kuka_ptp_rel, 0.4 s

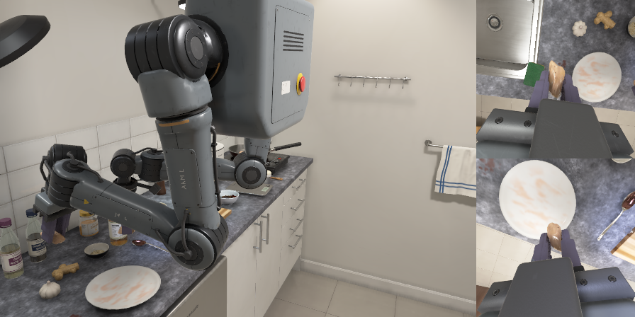R joints 5 -1 -32 95 -5 -98 -2, 411 -30 193, 6 -2 -100, 62 -78 5, 20. L joints -10 -8 8 124 -47 -92 34, 416 210 285, 37 -1 -93, -3 -100 0, 23. Torso joints 772. Base. Camera -321 748 708, 41 -87 -28, -90 -43 1

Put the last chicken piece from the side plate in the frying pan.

R: GRIP(19.4)
L: GRIP(22.4)
SET_base({forward 9.5, left -30.5, turn_left -0.65})
